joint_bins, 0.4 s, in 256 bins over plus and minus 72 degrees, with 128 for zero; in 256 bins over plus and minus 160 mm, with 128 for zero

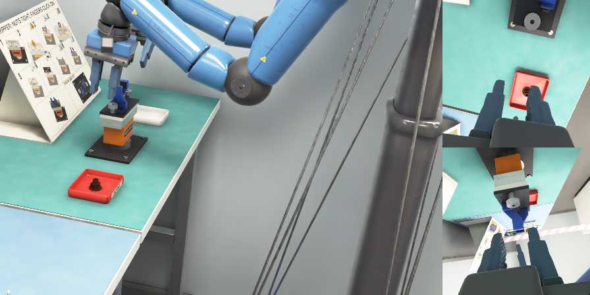R joints 8 21 86 54 -105 99, 557 -103 1060, 2 79 -62, -100 1 -1, 30. L joints -9 21 100 0 -114 -80, 558 135 1054, 13 -2 -99, -99 0 -13, 30. Torso joints 805. Base. Camera 120 1462 1541, 11 -91 -39, -98 -17 12

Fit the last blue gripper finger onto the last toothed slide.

131 129 127 128 125 126 80 128 128 128 128 128 128 80 128 128 128 128
